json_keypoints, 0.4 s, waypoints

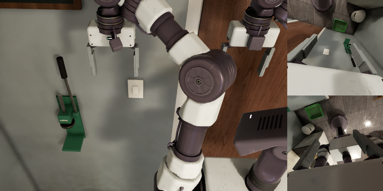R 308 29 1575, 0 0 -100, 0 -100 0, 104. L 284 378 1580, 0 0 -100, 0 100 0, 104. Camera -274 280 1999, 74 2 -67, 4 -100 1
{"right": {"points": [308.2, 29.3, 1694.9, 308.1, 91.2, 1574.9, 308.1, -32.8, 1575.0]}, "left": {"points": [284.5, 377.6, 1699.9, 284.4, 439.5, 1579.8, 284.4, 315.5, 1579.9]}}

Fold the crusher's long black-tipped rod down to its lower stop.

{"right": {"points": [307.5, 29.3, 1695.5, 307.4, 91.2, 1575.4, 307.4, -32.8, 1575.5]}, "left": {"points": [293.0, 386.3, 1692.1, 290.1, 441.0, 1574.3, 284.7, 341.7, 1570.3]}}
